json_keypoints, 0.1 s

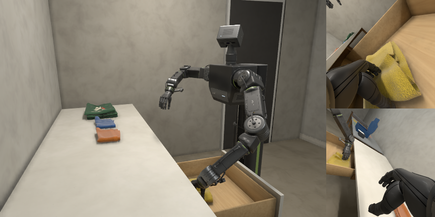R 405 -193 1008, 14 15 -98, 66 72 21, 53, tips 13 7 105, 18 72 105, 3 73 105, -10 73 102, -24 75 92. L 413 326 676, 5 -4 -100, -9 100 -5, 76, tips 12 5 104, 18 -83 106, 4 -84 106, -11 -84 102, -24 -83 88. Base. Camera 852 1225 1372, -28 -93 -24, -96 29 -2
{"right": {"points": [388.5, -211.1, 1125.4, 381.4, -219.2, 1000.4, 429.4, -166.4, 1015.6], "thumb": [12.6, 6.7, 104.7], "index": [17.7, 71.9, 105.2], "middle": [3.2, 72.6, 105.2], "ring": [-10.4, 72.8, 102.2], "little": [-23.6, 75.4, 91.6]}, "left": {"points": [406.5, 331.3, 795.5, 408.8, 373.8, 673.5, 417.0, 278.1, 678.2], "thumb": [12.2, 5.3, 104.4], "index": [17.6, -83.4, 105.7], "middle": [3.6, -83.5, 105.6], "ring": [-10.8, -84.2, 102.3], "little": [-23.6, -83.5, 88.2]}, "base": [0.0, 0.0, 0.000]}

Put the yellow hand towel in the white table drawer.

{"right": {"points": [388.8, -211.4, 1125.3, 381.4, -219.7, 1000.3, 429.8, -166.4, 1015.5], "thumb": [12.7, 6.3, 104.7], "index": [17.7, 71.7, 105.2], "middle": [3.2, 72.7, 105.1], "ring": [-10.4, 73.0, 102.2], "little": [-23.6, 75.5, 91.8]}, "left": {"points": [407.6, 317.3, 794.7, 411.0, 360.5, 672.9, 424.7, 265.3, 677.6], "thumb": [12.2, 5.3, 104.5], "index": [17.6, -85.0, 105.6], "middle": [3.4, -83.4, 105.4], "ring": [-10.8, -84.4, 102.3], "little": [-23.7, -84.0, 88.3]}}
